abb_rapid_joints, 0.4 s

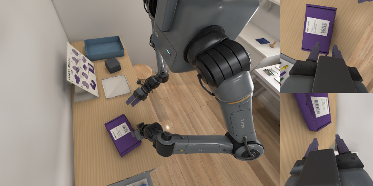R joints -20 21 -74 106 59 -19 -88, 229 -3 166, 79 22 -57, 55 15 82, 60. L joints -33 34 -5 124 -53 -41 4, 244 194 166, 24 -39 -89, -95 -27 -14, 44. Torso joints 652. Base. Camera 345 437 930, -21 -54 -81, -95 29 6
T_ROB_R: MoveAbsJ [-19.6,21.0,-74.1,105.7,59.5,-18.6,-88.1], vmax, fine, tool0;
T_ROB_R: g_MoveTo 60.2;
T_ROB_L: MoveAbsJ [-33.3,34.2,-4.9,123.5,-52.8,-40.7,4.4], vmax, fine, tool0;
T_ROB_L: g_MoveTo 44.3;
Set_torso [651.8];
Set_base [0.0,0.0,0.0];

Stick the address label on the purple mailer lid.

T_ROB_R: MoveAbsJ [-19.5,21.1,-74.1,105.9,59.6,-18.7,-88.2], vmax, fine, tool0;
T_ROB_L: MoveAbsJ [-48.8,39.6,8.7,130.0,-50.3,-31.9,1.6], vmax, fine, tool0;
T_ROB_L: g_MoveTo 60.2;
Set_base [0.0,0.1,0.0];
